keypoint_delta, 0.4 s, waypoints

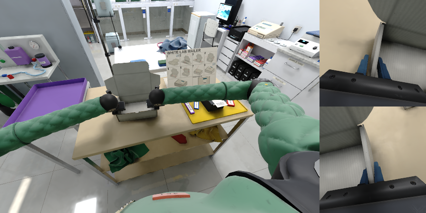R -33 601 557, -9 86 50, 98 0 18, 9. L -270 591 514, -9 85 52, 98 0 18, 25. Base. Head -14 47. Camera 1444, 0 74 68, 100 0 0

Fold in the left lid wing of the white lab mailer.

R501511500503496506494496504 L496457498507502496507505496 B500500500
